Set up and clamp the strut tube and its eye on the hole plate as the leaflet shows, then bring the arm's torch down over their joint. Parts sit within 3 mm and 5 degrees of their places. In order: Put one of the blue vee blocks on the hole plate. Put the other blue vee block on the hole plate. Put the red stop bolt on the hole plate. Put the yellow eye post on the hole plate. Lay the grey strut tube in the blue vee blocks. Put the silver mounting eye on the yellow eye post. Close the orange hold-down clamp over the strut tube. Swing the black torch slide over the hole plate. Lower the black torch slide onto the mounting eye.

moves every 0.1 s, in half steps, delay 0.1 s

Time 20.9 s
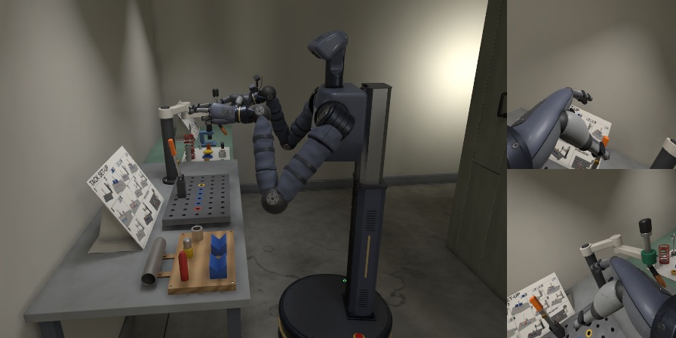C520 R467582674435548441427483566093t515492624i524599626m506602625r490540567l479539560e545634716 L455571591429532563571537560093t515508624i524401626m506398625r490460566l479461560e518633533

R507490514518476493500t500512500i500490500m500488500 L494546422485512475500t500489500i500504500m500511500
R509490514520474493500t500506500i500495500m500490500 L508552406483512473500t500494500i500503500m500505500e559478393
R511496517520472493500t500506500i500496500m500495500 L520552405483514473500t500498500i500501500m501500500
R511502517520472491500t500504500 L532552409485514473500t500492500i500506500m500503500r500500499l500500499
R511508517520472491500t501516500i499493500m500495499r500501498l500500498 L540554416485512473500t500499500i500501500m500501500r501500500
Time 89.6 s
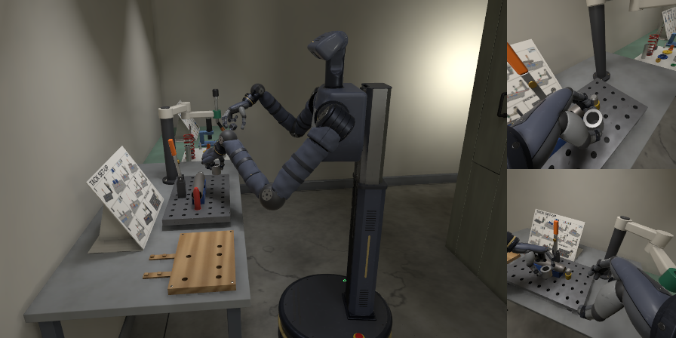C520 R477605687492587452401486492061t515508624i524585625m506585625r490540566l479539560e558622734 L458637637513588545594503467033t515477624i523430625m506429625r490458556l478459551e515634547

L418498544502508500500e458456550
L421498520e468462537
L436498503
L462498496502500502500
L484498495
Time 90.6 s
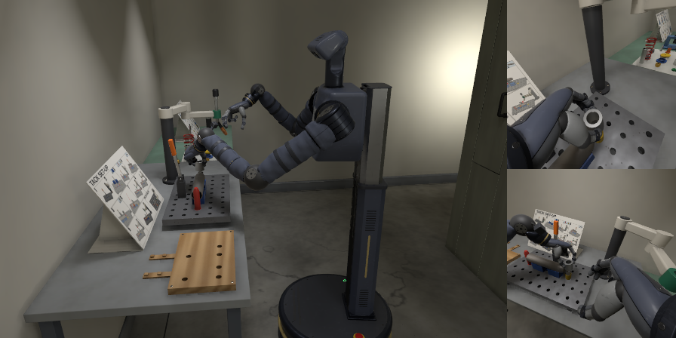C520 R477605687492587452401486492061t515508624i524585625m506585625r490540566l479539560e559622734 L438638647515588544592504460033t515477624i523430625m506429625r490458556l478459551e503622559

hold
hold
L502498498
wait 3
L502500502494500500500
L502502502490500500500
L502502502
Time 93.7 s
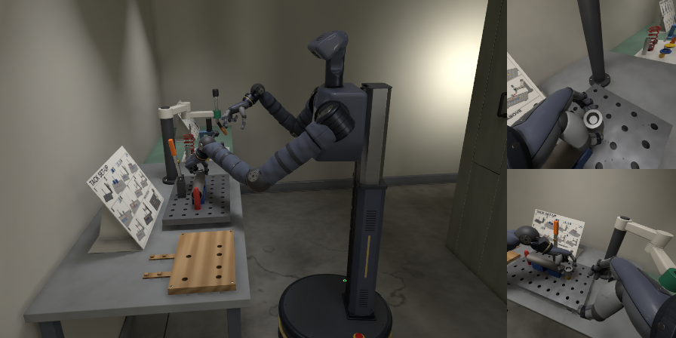C520 R477605687492587452401486492061t515508624i524585625m506585625r490540566l479539560e559622734 L438648648515590541592502460046t515484624i524423625m506422625r490459558l478460552e505625560

Li500499500r500500503
L498486494t500504500i500495500m500496500r500500502l501500502
L495462482r500500502
L495442474498504502500t500499500i500501500m500501500r500500502
L501436470494510506500r500500502l500500502
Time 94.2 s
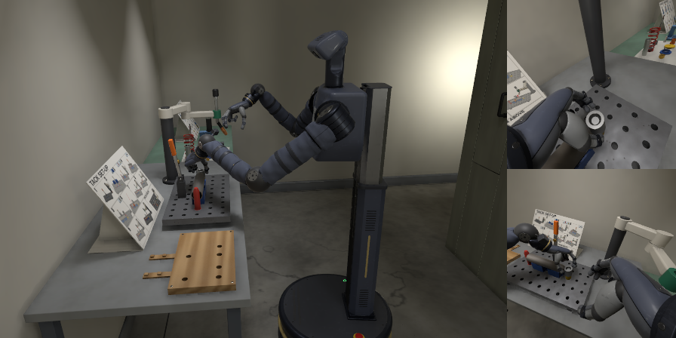C520 R477605687492587452401486492061t515508624i524585625m506585625r490540566l479539560e559622734 L438645646515590540592502460054t514488624i524418625m506419625r490460563l479461557e504624559

L511438472489516512500r500500502
L519444475487522515500l500500502
L525450477487526519500
L527454477485528519500
L527454479485528519500
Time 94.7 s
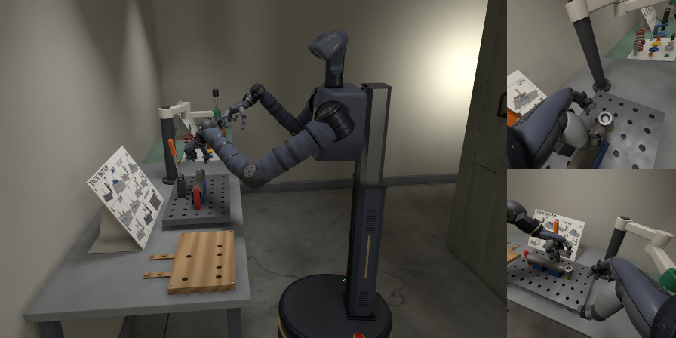C520 R477605687492587452401486492061t515508624i524585625m506585625r490540566l479539560e559622734 L441629639510595530584508446048t515485624i524422625m506422625r490460566l479461559e501618552

L525452479485528519500
L519452477485528519500
L513452477485528519500
L505454478485528519500
L499454476485528519500
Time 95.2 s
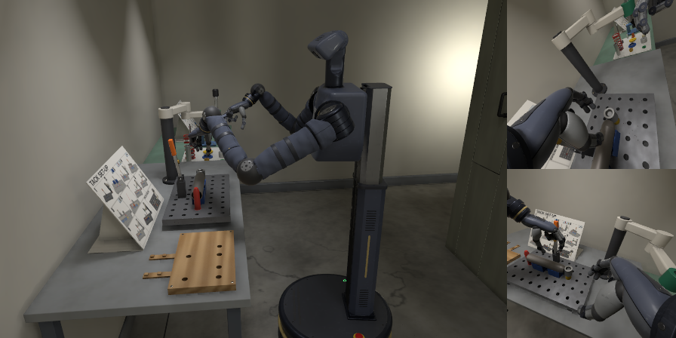C520 R477605687492587452401486492061t515508624i524585625m506585625r490540566l479539560e559622734 L446617632498599515565513425048t515485624i524422625m506422625r490460566l479461560e497611546

L491452476485526519500
L483452475485526519500
L475454475485528519500
L469454475485528519500
L463454474485526519500
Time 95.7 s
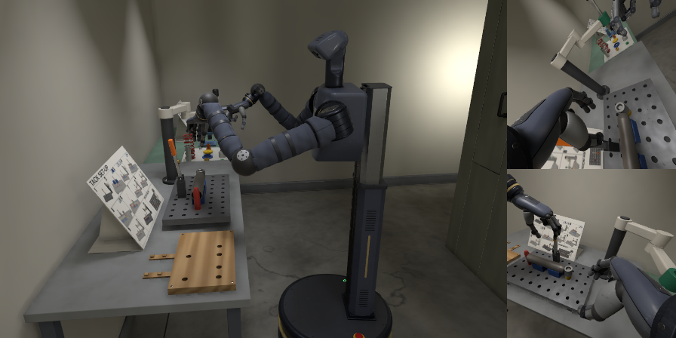C520 R477605687492587452401486492061t515508624i524585625m506585625r490540566l479539560e559622734 L442605625482598504541511410048t515485624i524422625m506422625r490460566l479461560e494601543

L461454474485526519500
L459456476485528519500
L459460476485528521500
L459472478487524519500t501497500i500502500m500502500
L459488482491516514500t501488499i499506500m500506499r500500498l500500498
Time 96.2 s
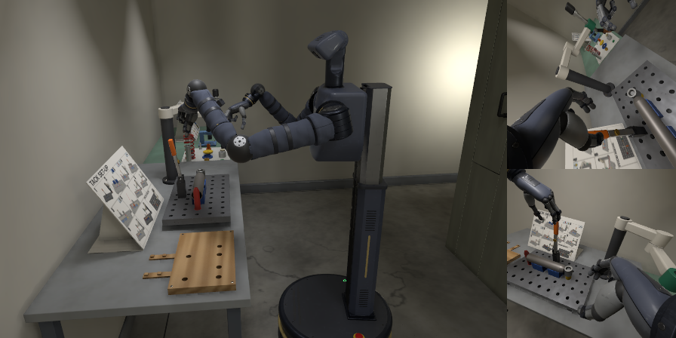C520 R477605687492587452401486492061t515508624i524585625m506585625r490540566l479539560e559622734 L431593618464593497516503401048t515485624i524422625m506422625r490460566l479461560e491589543

L457508488496510508500t501495500i500503500m500503500r499500500l501500500
L454530492t500501500i501500500m500499500r500500501
L458540494i501498500m500498501l500500501
L470538497
L480530499
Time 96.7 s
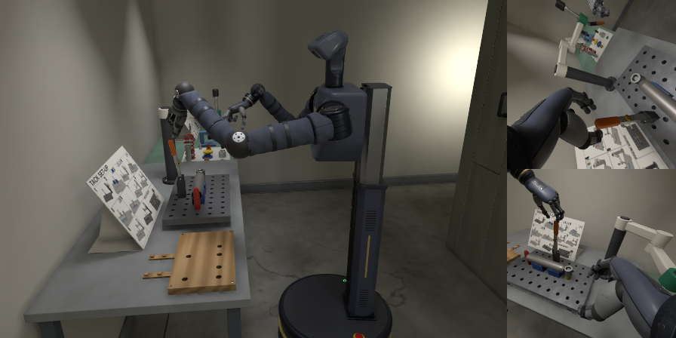C520 R477605687492587452401486492061t515508624i524585625m506585625r490540566l479539560e559622734 L419596615458591497507500400042t515481624i524424626m506424625r490460566l479461559e490587546

L488524499
L492518500
hold
hold
Lt500495500i500505500m500505500
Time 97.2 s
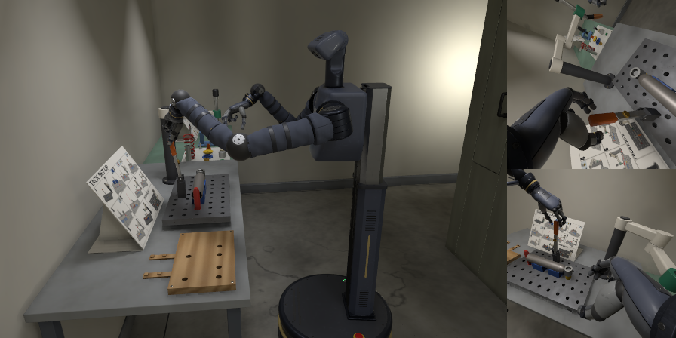C520 R477605687492587452401486492061t515508624i524585625m506585625r490540566l479539560e559622734 L416602615458591497507500400043t515482624i524424625m506424626r490460566l479461560e490589547

Lt500488500i500512500m500513500
Lt500488500i500512500m500513500
Lt500489500i499513500m500513499
Lt500491500i499506500m500506499
Lt500501500i499502500m500502499
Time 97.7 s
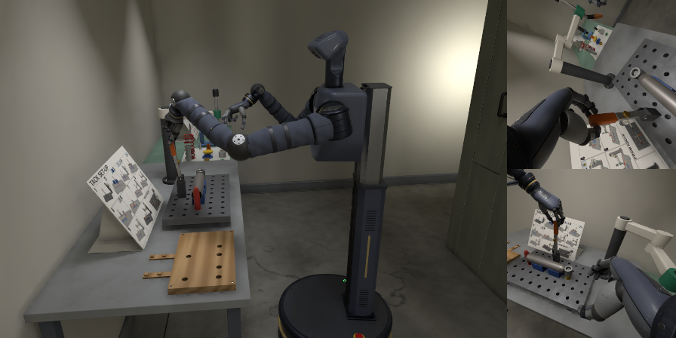C520 R477605687492587452401486492061t515508624i524585625m506585625r490540566l479539560e559622734 L416602615458591497507500400020t515471624i524436626m506436626r490460566l479461560e490589547

Lt501485495i499508497m499509496r500500498l500500499
Lt504469486i498516493m499516492r500500497l501500497
Lt505459478i497522490m499522488
Lr500500497
Lt505460479i495523491m500523489r500500497l501500498
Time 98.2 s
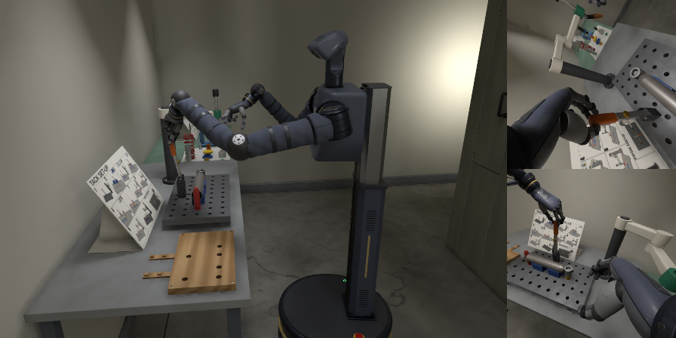C520 R477605687492587452401486492061t515508624i524585625m506585625r490540566l479539560e559622734 L416602615458591497507500400015t516468624i525438625m503439625r491460563l479461557e490590547

Li494526489m503516492l500500498
Lt502464481i495528488m503511494r500500497l500500498
Lt500465481i500531486m502507496l500500498
Lt498465481m500506497r499500497l500499498
R500496502 L504502504
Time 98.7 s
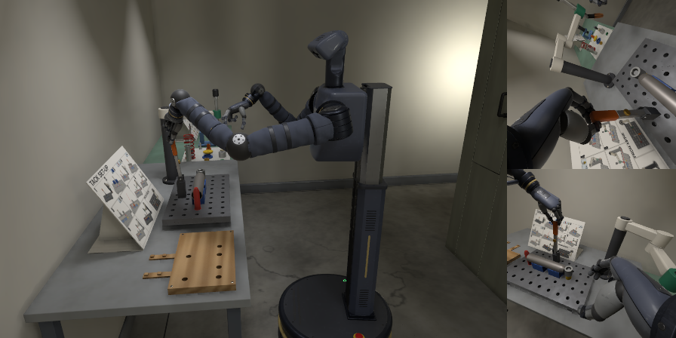C520 R477605686492587452401486492061t515508624i524585625m506585625r490540566l479539560e558622734 L416601614458591497508500400008t520465623i520435626m506449621r491460559l479461554e490589547

R503474514504494506500 L518502505t496465481i498529487m500504498r500499498l500499498
R507448526505488512500 L534502508500502504500t496466482i498529488m500500501
R510422539509482516500 L542502508498502506500t496467483i497528488m501498502l500499498e507514472
R512408547511478521500 L544504508498502506500t495468484i495525490m500497502r499499499
R510404550511476523500e475454519 L542504508498502504500t495471486i496522492m501497502l500499499
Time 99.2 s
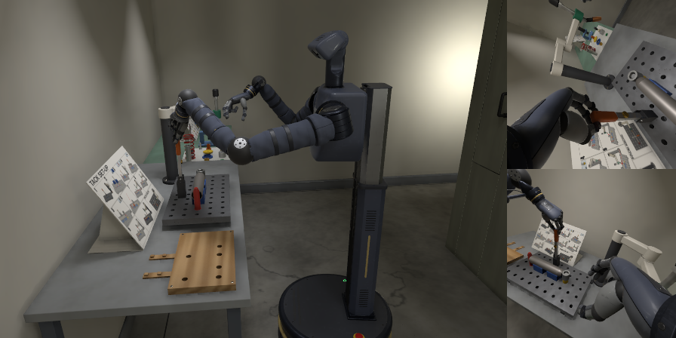C520 R478592692488589456404478481061t515508624i524585625m506585625r490540566l479539560e557617737 L422601615455589496508500400007t518465623i525435626m506450622r491459557l478459551e491592543

R508406554511476523500e471452517 L540506508498502504500t495473487m500497501r499499499
R501410560511476523500 L540508508498502504500t496474488i497525490r500498499
R495416568511474523500 L542508508498502504500t496475489
R485426575511476523500 L542510508498502506500
R476436583511478523500 L540512508500504506500t498475489i493523491
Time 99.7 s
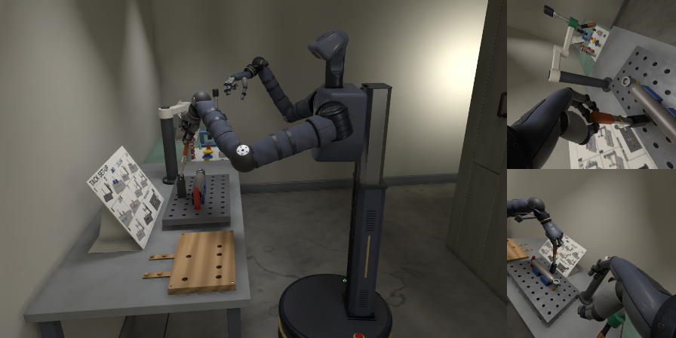C520 R478568709479590461418462457061t515508624i524585625m506585625r490540566l479539560e550603741 L432602616451587495509500400009t515466623i528435626m506447623r490457556l478458551e493596537

R466448587509478520500 L540514506500504504500m500499501
R458456590509478520500 L540514506498502504500
R452466588511478521500 L538516508498502504500t502474488i497525490m501501500
R448474578511480521500 L536518508498502504500t503472487i497527489m501502499
R446490550507488512500 L536520508500502506500t503471487
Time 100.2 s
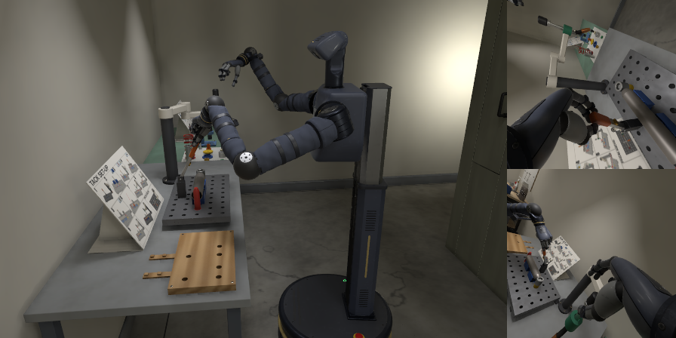C520 R468556731470588463437453438061t515508624i524585625m506585625r490540566l479539560e538587741 L442606616447584495509500400009t513465623i525435626m506447623r490457556l478458551e496601532

R447504524 L536522506500504506500m500501500
R464508508 L534524506498504504500m500500501
R482506503 L532526507498502504500
L532528507500500504500t504471486i500528488
L530530505500502506500
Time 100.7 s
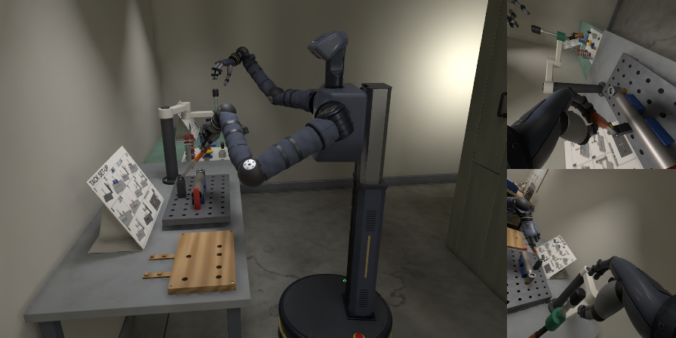C520 R458556736468588464441452435061t515508624i524585625m506585625r490540566l479539560e531578737 L450612617442582495508500400009t512465623i520435626m506447623r490457556l478458551e500606529

L528530505500502506500
L526530505498502504500t503472487i499527488m500499500
L524532507498502504500
L522534505500502504500t502473488i499527489m500498501
L522536505500502504500
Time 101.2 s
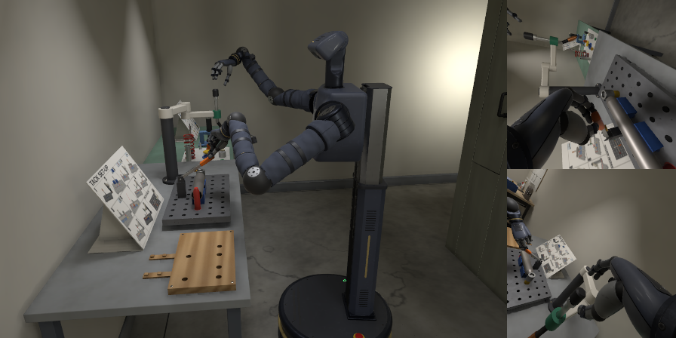C520 R458556736468588464441452435061t515508624i524585625m506585625r490540566l479539560e531578737 L457620617438578495508500400009t513465623i522435626m506448623r490457556l478458551e504612526

L520536505498502506500t501473488i496523491m499508494
L518534497498500506500t504487495i489517495m499514493
L519534487498500504500t503494498i492511496m500514493
R503494488 L513532485498500504500t502496499i496510497m501511495
L507532488498498504500t501501501m501506498
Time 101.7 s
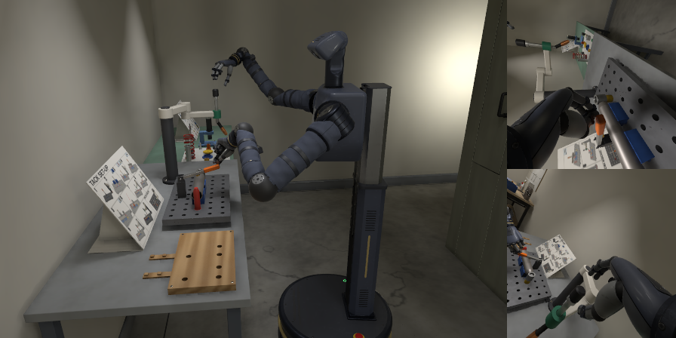C520 R459556737468588464441452435061t515508624i524585625m506585625r490540566l479539560e531578737 L461629620435576495507500400000t517445616i525441626m505449622r490457556l478458551e508618525

R498500498 L506534492498498504500t499506504i497511497m500503500
R500498498 L504534492500500506500t499509505i497510497m500501500
R502496496 L504534490500500506500t498511505i498508498m500499500
L504532494500500504500t498515506i500499500m500493502r500503510l501503509
L504540498498500502500
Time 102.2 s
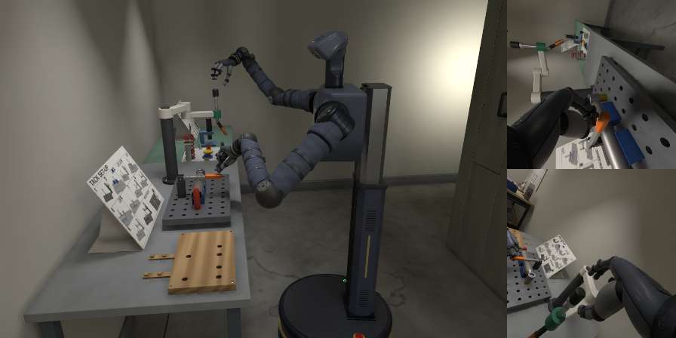C520 R458556736468588464441452435061t515508624i524585625m506585625r490540566l479539560e531578737 L463636618431572495508501400000t517450619i523444625m506450623r490457556l478458551e513623523

L502550498496500500500
R496504502 L502558496i502496501r500500502l500500502
L502562492494500494500i502493502r500500501
R492500496 L503562488t500501500i504490504
R490500496500500500500 Li504488505
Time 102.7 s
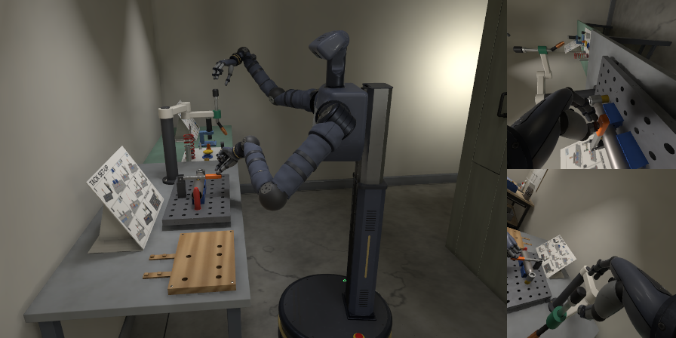C520 R460556737468588464441452435061t515508624i524585625m506585625r490540566l479539560e531579737 L463637620426568497507503400001t515463624i521450621m506443625r490460566l479461559e515625523

Li505486506
L501560488i506485506
Li507484506
Li508482506
R488504497 Li508481506
R484504497 Li508480507
R482504497 Li509478507
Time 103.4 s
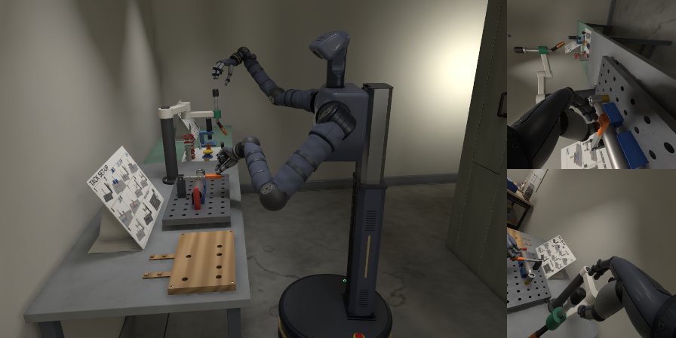C520 R459555736467587464441451435061t515508624i524585625m506585625r490540566l479539560e531579737 L463637620426567497507503400002t515464624i522449622m506443625r490460566l479461559e515625523

Li510477506
Li511476505
Li512475505
Li512474505
Li512473505
L500564490493498488500i513472505
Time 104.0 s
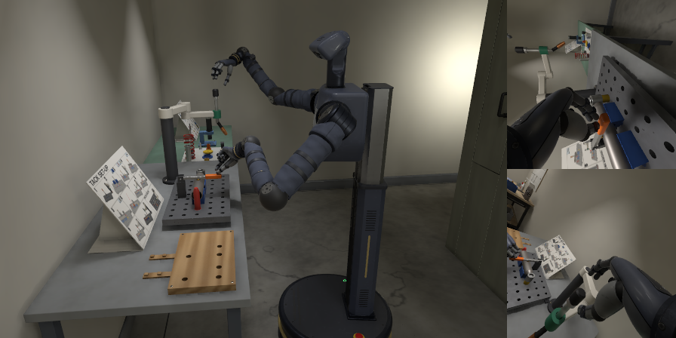C520 R458556736467587464441451435061t515508624i524585625m506585625r490540566l479539560e530578737 L463637620426567497507503400003t515464624i523449623m506443625r490460566l479461559e515625523

Li513471505
Li513471505
Li513471505
L500566494i513470505
Li513469504
hold
R488506501 Li514468504
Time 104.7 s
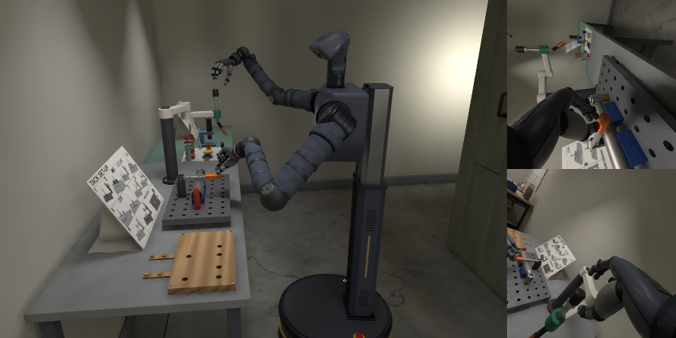C520 R459555736467587464441451435061t515508624i524585625m506585625r490540566l479539560e530578737 L463636619426567497507504400003t515464624i523447624m506443625r490460566l479461559e516625522

Rt500501500i500499500m500499500 Lt500501500i513467504m500498500
R484514501t500502500 Lt500510500i514457502m500490500
R476530499t501514499i500493500m500493499r500500498l500500499 Lt500511500i513454501m501489500
R472540497t500504500i500496500m500496500r499500500l501500500 L510552496t500508500i513457502m500492500
R470542495500498498500t500504500i500495500m500495500r500500501 L524532501t500507500i512454501m500493500
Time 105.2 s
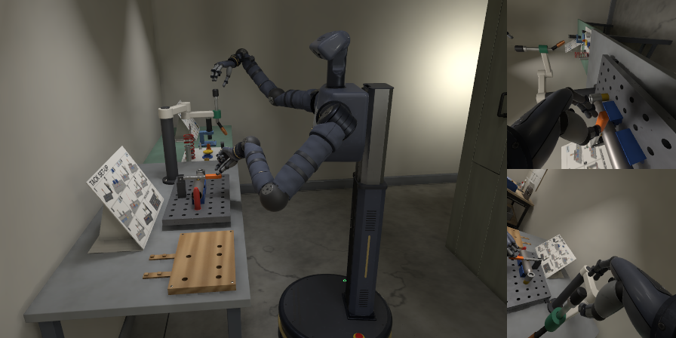C520 R457559735467587464441452435051t516515624i524581625m506581625r490540565l478539559e530580736 L463637618426567496508503400019t515472624i523442622m506434625r490460566l479461559e516625522

R474542495t500508500i500495500m500496500r500500501 L534508502493502488500t500506500i511457500m500494500
R482536493t501522496i499489499m500490498r500500497l500500498 L524450491498504498500t500512500i497494498m500489500
R494524490t500506499i500496499m500496499r500500499l500500499 L524434465498510492500i491516501
R499516486t499492500i500502500m500502500r500500501l500500501 L511438438497518486500i491520502
R494518490t499485502i501505501m500505502r500500502l500500501 L494442422497524482500i495514501
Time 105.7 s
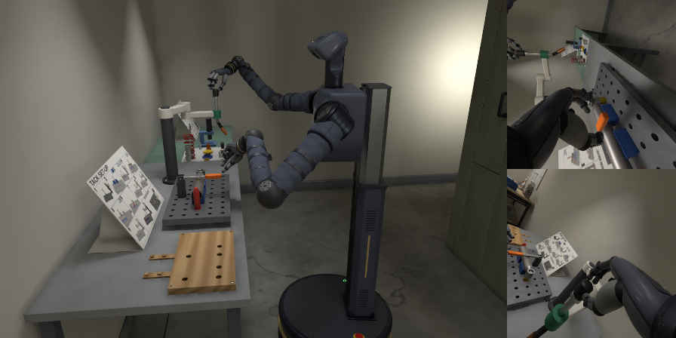C520 R452567733468588464442452435030t516528623i523574625m506573624r490540565l479539558e530585736 L470631614432574498502499400053t515485624i527411625m506422625r490460566l479461559e514621519

R490520494t499495501i500502501m500501501 L484444417499526480500
R494514498t500510500i500491500m500491500 L484444419499526480500
Rt500513500i500487500m500488500 L486446421499524480500
Rt501500500i500487500m500488500 L489452431499520484500
Rt501504499i500499499m500500499 L490464446499516486500
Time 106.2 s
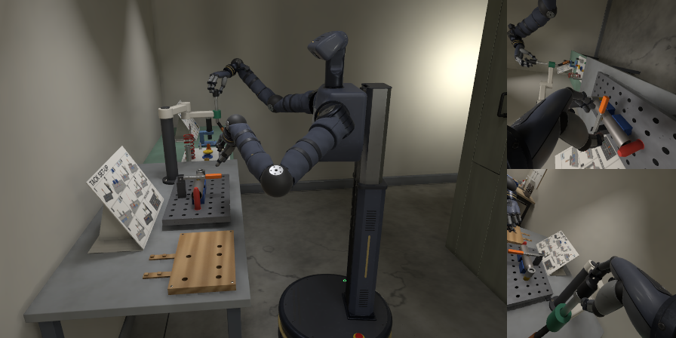C520 R451570732468588464441452435031t514523625i524570626m506567625r490540566l478539559e530588735 L467616594447584510480499402050t515486624i523421626m506421625r490460566l479461559e518602500

Rt502509498i499497498m500502499r500500498l501500499 L492478466500510490500
Rt502517497i499496498m500498498r500500497l501501498 L497490484500506496500
Ri499494499
Rt502515497i499493499m500495499r500501498l500501498
Rt502515497i499491498r500501498 L498502498
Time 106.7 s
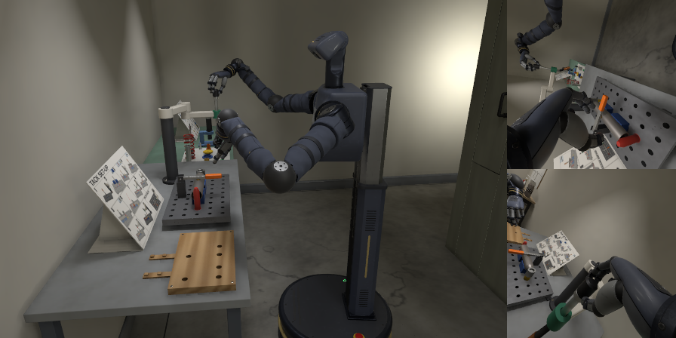C520 R451570732468588464441452435029t514524624i524570625m506566624r490540564l479540558e530588735 L467612588452587514473500404050t515486624i523421626m506421625r490460566l479461559e520598497

Rt502516496i499490498m500495499r500501498l500500498
Rt502518496
Rt502519495i499490497r500500498
Rt503520495i498489497m500495498
Rt503521494
Rt503522494i498488497m500494497l500500499
Rt503523494
Rt503524493i498487497m500493497
hold
Rt503526492i498486496m500492497r500501499
Rt504527492i498485496l501501499 L498502498
Rt504528491m500491497
